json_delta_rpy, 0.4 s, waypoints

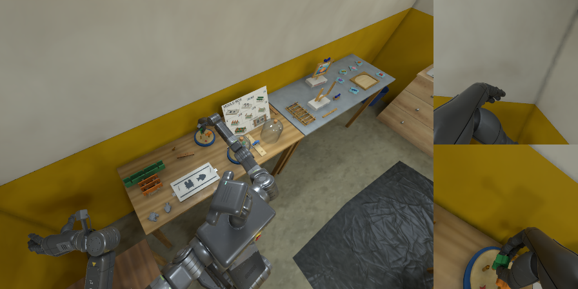R 656 -372 935, 2 10 -99, 99 -15 0, 11, tips 15 32 124, 24 57 126, 6 58 125, -10 43 56, -22 42 51. L 387 492 1385, 86 10 -50, -3 -97 -25, 96, tips 15 12 123, 21 -106 124, 4 -106 125, -13 -107 122, -28 -104 102. Base. Camera -91 214 2139, 40 -40 -83, -68 -74 3

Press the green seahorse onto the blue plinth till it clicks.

{"right": {"position": {"x": 1.4, "y": 1.5, "z": -2.0}, "rotation": {"roll": 0.3, "pitch": 0.2, "yaw": -0.6}, "grip": 0.00, "thumb": {"thumb_x": 2.4, "thumb_y": 14.8, "thumb_z": -4.8}, "index": {"index_x": -1.8, "index_y": -8.6, "index_z": -3.1}, "middle": {"middle_x": -0.4, "middle_y": -5.8, "middle_z": -2.7}, "ring": {"ring_x": -0.2, "ring_y": 0.3, "ring_z": -0.2}, "little": {"little_x": 0.4, "little_y": 0.0, "little_z": 0.0}}, "left": {"position": {"x": -0.1, "y": 0.0, "z": 0.0}, "rotation": {"roll": -0.1, "pitch": 0.2, "yaw": 0.0}}}
